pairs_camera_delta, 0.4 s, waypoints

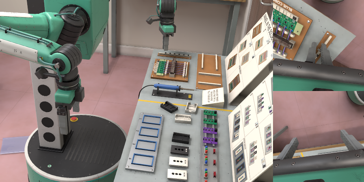R -206 87 1178, -3 85 52, 16 -51 85, 110. L 144 -217 1882, -1 90 44, -18 -44 88, 13. Base. Camera 1621, 3 -85 -52

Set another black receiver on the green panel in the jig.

R: position x=+0 y=+0 z=+0 rotation rx=-0.1 ry=+0.0 rz=+0.0 | L: position x=+9 y=+1 z=+25 rotation rx=-2.0 ry=+15.9 rz=+10.1 | base forward=+0 left=+0 turn_left=+0.0
